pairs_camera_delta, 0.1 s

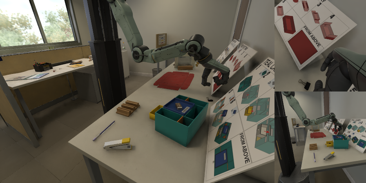R 417 -28 680, 10 91 40, 99 -6 -10, 17, tips 22 31 128, 23 82 130, 8 52 90, -13 48 80. Base. Camera 1154, -7 -91 -41

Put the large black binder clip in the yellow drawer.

position x=+0 y=+0 z=+0 rotation rx=+0.7 ry=-0.4 rz=-0.3 grip=-1 thumb thumb_x=+0 thumb_y=+0 thumb_z=+0 index index_x=+0 index_y=+1 index_z=+0 middle middle_x=-1 middle_y=+0 middle_z=+0 ring ring_x=+0 ring_y=+0 ring_z=+1 | base forward=+0 left=+0 turn_left=+0.0
